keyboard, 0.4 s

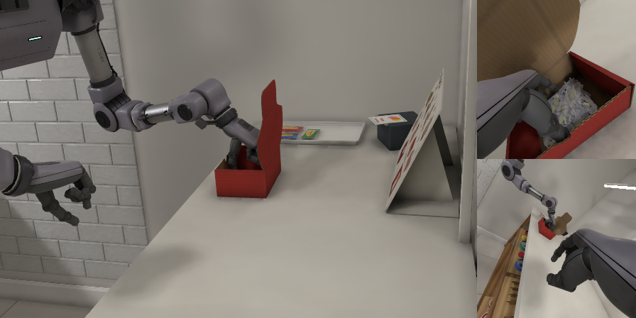R -313 428 986, 32 92 23, 52 -37 77, 13, tips 15 27 124, 22 66 125, 5 44 74, -11 40 66, -27 38 59. L -13 560 1458, 0 100 0, -93 0 37, 60, tips 14 5 125, 25 -97 127, 5 -44 64, -12 -42 57, -28 -40 51. Base. Camera 588, -3 34 94, 100 8 0

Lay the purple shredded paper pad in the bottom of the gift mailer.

L> r27 x1
